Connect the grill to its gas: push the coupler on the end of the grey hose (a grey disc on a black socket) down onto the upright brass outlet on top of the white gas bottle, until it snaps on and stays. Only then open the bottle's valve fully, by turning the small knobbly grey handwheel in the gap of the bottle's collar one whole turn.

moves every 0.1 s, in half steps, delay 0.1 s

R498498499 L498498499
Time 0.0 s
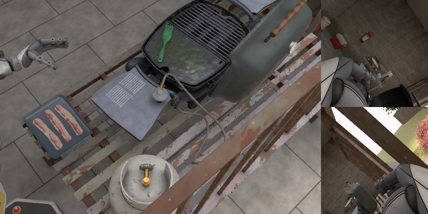C562 R460773292506507600600500494104t509490633i525612635m507613635r489613631e423832183 L420775449599498485485490402104t509510633i525388635m506387635r489387631e311837446

hold
Lr500511501
Lr499545493
Li501500500r499563468
Lr500552443
Lr500523451
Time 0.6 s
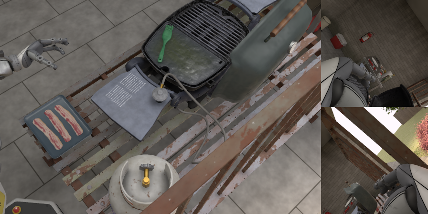C562 R460773292506507600600500494104t509490633i525612635m507613635r489613631e423832183 L420775449599498485485490402104t509510633i525388635m506387635r488446610e311837446

Lr501504474
Lr501499493
hold
L499498496500502498500
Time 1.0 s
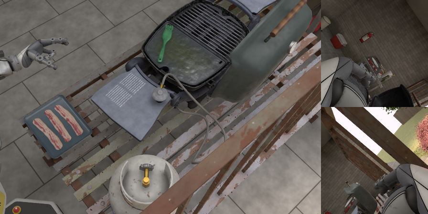C562 R460773292506507600600500494104t509490633i525612635m507613635r489613631e423832183 L420775449599498485485490402104t509510633i526388635m506387635r489457572e311837446

L503498489497506497500
L512496476490516494500
L525492461482526488500e520508507
L532488448475536484500e527514510
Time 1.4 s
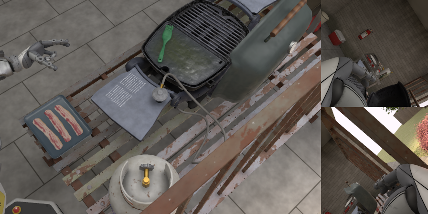C562 R460773292506507600600500494104t509490633i525612635m507613635r489613631e423832183 L422774446597493477477486404104t509510633i526388635m506387635r489456572e313839447

L534478440467546477500e535520510
L531466434458554472500e546526511
L526452433446560468500e557528514
L519438446435564463500e563530513
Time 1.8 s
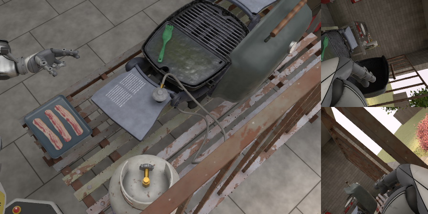C562 R460773292506507600600500494104t509490633i525612635m507613635r489613631e423832183 L429768432582468452443470424104t509510633i526388635m506387635r489456572e322843450

L514424467424566460500e571532513
L512418499412566461500e579532511
L520422538400562464500e587530509
L537436579389558469500e591528508
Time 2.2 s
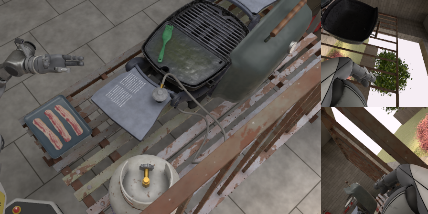C562 R460773292506507600600500494104t509490633i525612635m507613635r489613631e423832183 L432750428542421455409462481104t509510633i526388635m506387635r489456572e338849452

L564462614381552477500e597524506
L599500638373544487500e598516504
L634546645370536500500e596508502
L665598635372528516500e591504500
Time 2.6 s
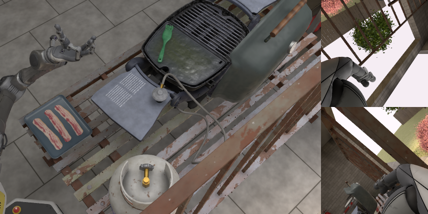C562 R460773292506507600600500494104t509490633i525612635m507613635r489613631e423832183 L447745456523406524409487539104t509510633i526388635m506387635r489456572e358853453

L685646610376522532500e587492501
L676668568382520540500e575480503
L652672529392520544500e563474505
L627672496403520548500e553472505
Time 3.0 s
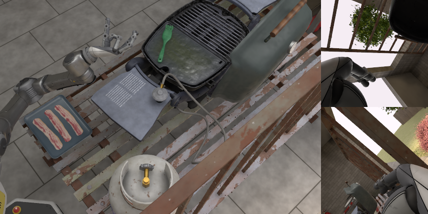C562 R461773292506507600600500494104t509490633i525612635m507613635r489613631e423832183 L485777479546461579417512554104t509510633i526388635m506387635r489456572e375852453

L604670471412518551500e549470506
L581668453421514553500
L559658440429510553500
L537642435439506553500
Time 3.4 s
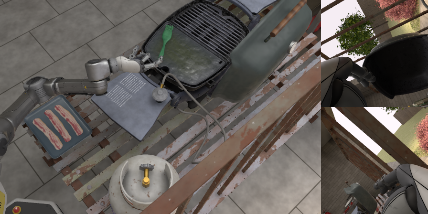C562 R460773292506507600600500494104t509490633i525612635m507613635r489613631e423832183 L506815473556528578417517554104t509510633i526388635m506387635r489456572e384847453

L519624435449506550500
L505604439458504546500
L496582445467504539500
L491562455473502532500
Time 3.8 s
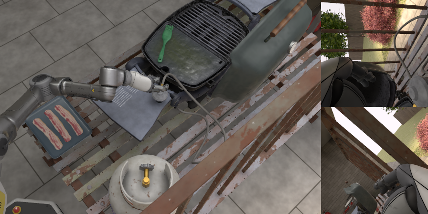C562 R460773292506507600600500494104t509490633i525612635m507613635r489613631e423832183 L510843459541569560415506552104t509510633i526388635m506387635r489456572e390843453

L490542468481502523500
L493524479489502515500e512492499
L495508489494500508500e506492500
Le504494501
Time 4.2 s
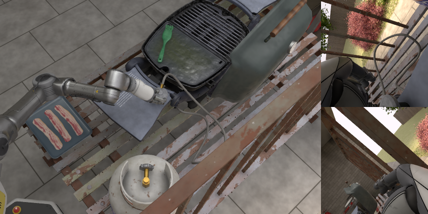C562 R460773292506507600600500494104t509490633i525612635m507613635r489613631e423832183 L508852453531580551415500552104t509510633i526388635m506387635r489456572e392842453

hold
hold
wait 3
L495496497
L495494497
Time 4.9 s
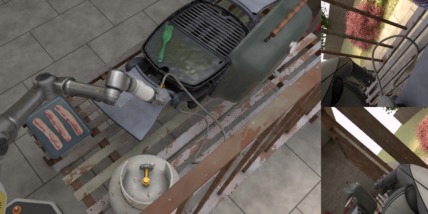C562 R460773292506507600600500494104t509490633i525612635m507613635r489613631e423832183 L508852453530581550415500552104t509510633i526388635m506387635r489456572e392841454

hold
hold
hold
L518520514t501495501i500504501m500504500
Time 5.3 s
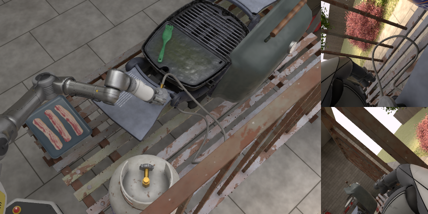C562 R460773292506507600600500494104t509490633i525612635m507613635r489613631e423832183 L508851453530581550415500552104t509510633i526388635m506387635r489456572e392841454

L538544527t501494501i500506501m500505500
L541552533i500505500m500505500
L533548533t500495501i500502500r500500499
L521542528t500483501i499507501m500508500r500500497
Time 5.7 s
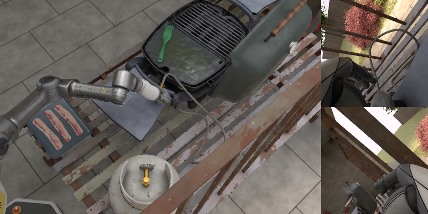C562 R461773292506507600600500494104t509490633i525612635m507613635r489613631e423832183 L516861460530582550415499552094t510503634i526394636m506393635r489456572e397844451

L512536524t500499500i500502500m500503500r501500500
L508528516t500501499i500503499m500504500r500500501
L507524511t500503498i500501499m500503500
L503512505t500500499i500503500
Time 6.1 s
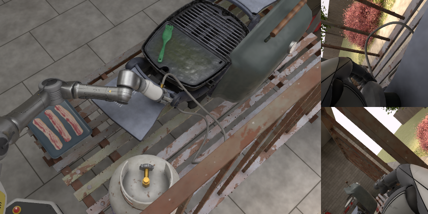C562 R460773292506507600600500494104t509490633i525612635m507613635r489613631e423832183 L518869464530581550415500552084t510499634i525399635m506399635r489456571e398846449

Lt500498500i500503500m500503500
Lt500499500i500501500m501500500
hold
Lt500499500i500501500m500502500
Lt501496500i500505500m500506500
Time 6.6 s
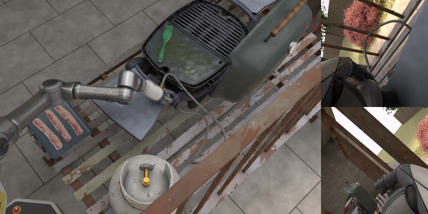C562 R460773292506507600600500494104t509490633i525612635m507613635r489613631e423832183 L519869464530581550415500552080t511497634i525401635m507401635r489456571e398846449

Lt501493500i500509500m500509500
Lt502490500i500510500m500510500
Lt502489500i500511500m500510500
Lt502489500i500511500m500511500
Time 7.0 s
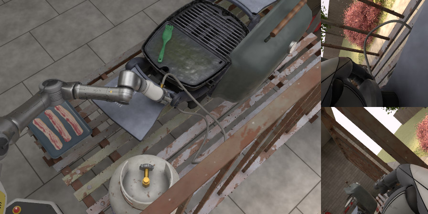C562 R460773292506507600600500494104t509490633i525612635m507613635r489613631e423832183 L519869464530581550415500552058t512487634i525413635m507413635r489456571e398846449

L498498499t502490500i500511500m500511500
Lt501486498i499506499m500506498r500500499
Lt502467493i499512498m499512496r500500497
Lt505454485i498519495m499518493
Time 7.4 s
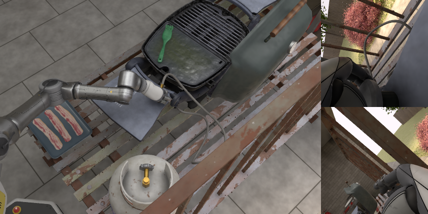C562 R460773292506507600600500494104t509490633i525612635m507613635r489613631e423832183 L519869464530581550415500552048t513483634i525418635m507418635r489456570e398846449

L498494499t504457486i498520496r500500497
L498484499t504456485i498523495m499521494r500500497
L497466497501502498500t504457485m499520494r500500497
L497434486501508498500t504457485r500499497
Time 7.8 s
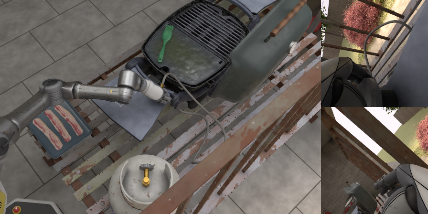C562 R461773292506507600600500494104t509490633i525612635m507613635r489613631e423832183 L519867464531581550415500553044t514480633i526419634m507420634r489456566e398845450

L494406475500512500500t504457485r500499497
L493392471500514500500t504457485r500499497
L492392469500516500500t504457485r500499497
L492394467500516500500t504457485
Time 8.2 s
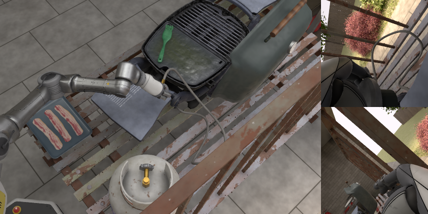C562 R460773292506507600600500494104t509490633i525612635m507613635r489613631e423832183 L518847459536581547421500561044t514480633i526419634m507420634r489455562e400835453

L491396463500516500500t504457485r500499498e524452504
L490402451498518500500t504457485
L489408439498520500500t503457485r500499499
L487420425500522500500t503457485
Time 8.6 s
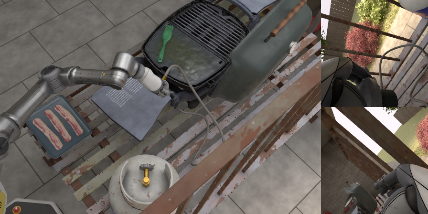C562 R461773292506507600600500494104t509490633i525612635m507613635r489613631e423832183 L517828449541581542429500570044t514480633i526419634m507420634r489454560e403825454

L484434413500522500500t503457485
L483450403498524500500t503457485
L483464399498524500500t503457485
L482476397500524500500t503457485
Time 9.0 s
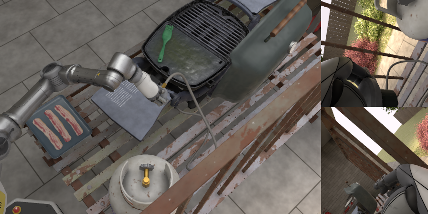C562 R460773292506507600600500494104t509490633i525612635m507613635r489613631e423832183 L515817430547581535441500581044t514480633i526419634m507420634r489453560e407821453

L482484395500522500500t503457485
L483486393498522500500t503457485
L483488393498522500500t503457485
L483490393498522499500t503457485
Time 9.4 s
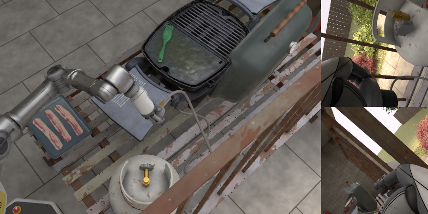C562 R460773292506507600600500494104t509490633i525612635m507613635r489613631e423832183 L512815408552581528455499589044t514480633i526419634m507420634r489453560e413821450

L483490393498520499500t503457485e545514468
L483490393498522500500t503457485
L483488395498522500500t503457485
L482488395498522500500t503457485
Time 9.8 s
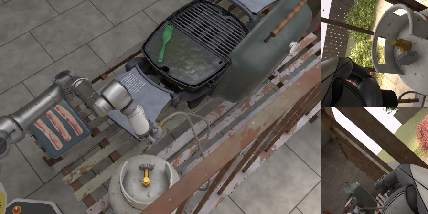C562 R461773292506507600600500494104t509490633i525612635m507613635r489613631e423832183 L509814386556581519468499595044t514480633i526419634m507420634r489453560e422823444

L482492397498520500500t503457485
L484502405498518500500t503457485
L486512419498516500500t503457485
L487520433498512499500t502457485
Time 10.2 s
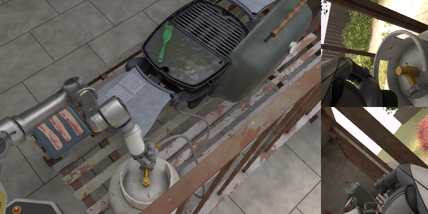C562 R461773291506507600600500494104t509490633i525612635m507613635r489613631e423832183 L507815366557581513480499598044t514480633i526419634m507420634r489453560e430824437

L490526443498508499500t502457485
L489532449498506500500t502457485
L491530455498504500500t502457485
L493518471t502457485
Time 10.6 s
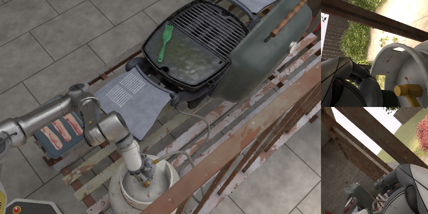C562 R460773291506507600600500494104t509490633i525612635m507613635r489613631e423832183 L506821355558581510484499599044t514480633i526419634m507421634r489453560e433829432

L495506489498502500500t502457485
Lt502457485
Lt502457485
L498496499498502500500t502457486m500518495
